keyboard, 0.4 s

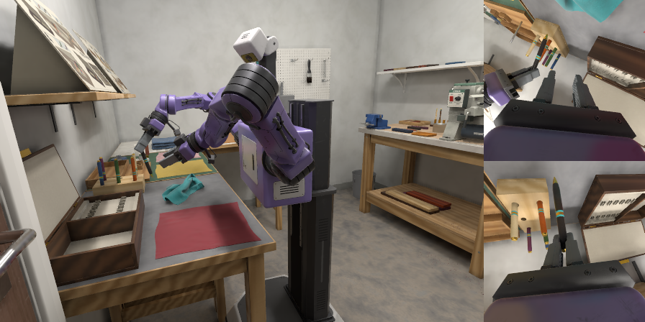R -402 192 985, -51 75 -42, 54 -10 -83, 12. L -273 215 880, -86 44 25, -10 34 -94, 36. Base. Camera 376, -1 26 97, 100 5 0

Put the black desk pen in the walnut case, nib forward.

R> d26 f4 s52 i2 q6 l14 x6
